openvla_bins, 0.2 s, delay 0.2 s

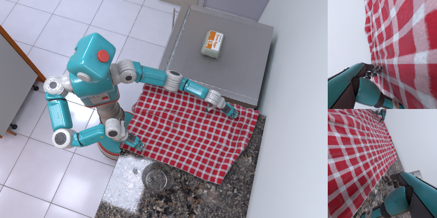R -130 155 1158, -4 49 87, 97 22 -8, 63, tips 10 -8 81, 14 68 82, 3 70 83, -8 70 80, -18 68 68. L 323 13 1292, 40 0 91, -64 -72 28, 63, tips 10 8 81, 15 -71 82, 3 -70 83, -9 -70 80, -18 -68 68. Camera 2122, 3 -36 -93

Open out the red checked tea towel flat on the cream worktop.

128 128 128 128 128 128 255 128 128 128 128 128 128 128 128 128 128 128 128 128 128 128 127 126 119 129 128 129 255 128 128 128 128 128 128 128 128 128 128 128 128 128 128 128
